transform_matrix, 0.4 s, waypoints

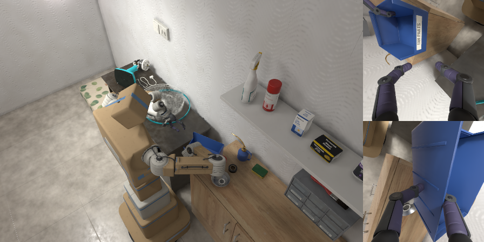R 351 -182 154, 47 21 -86, 78 36 52, 0, tips 0 -6 145, 0 8 146. L 381 62 206, 34 -58 -74, -37 64 -68, 50, tips 0 34 146, 0 -33 146. Camera -274 -991 1714, 35 56 -75, 81 -58 -5
right matrix: -0.415 0.779 0.470 0.351 0.910 0.356 0.214 -0.182 -0.001 0.517 -0.856 0.154; gripper: 0.000; thumb: 0.000 -0.006 0.145; index: 0.000 0.008 0.146
left matrix: -0.863 -0.373 0.341 0.381 -0.505 0.635 -0.584 0.062 0.001 -0.676 -0.737 0.206; gripper: 0.050; thumb: 0.000 0.034 0.146; index: 0.000 -0.033 0.146

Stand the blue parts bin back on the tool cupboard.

right matrix: -0.325 0.809 0.490 0.324 0.946 0.279 0.168 -0.277 -0.001 0.518 -0.856 0.163; thumb: 0.000 0.020 0.128; index: 0.000 -0.030 0.118
left matrix: -0.864 -0.374 0.338 0.379 -0.504 0.638 -0.582 0.064 0.002 -0.673 -0.739 0.213
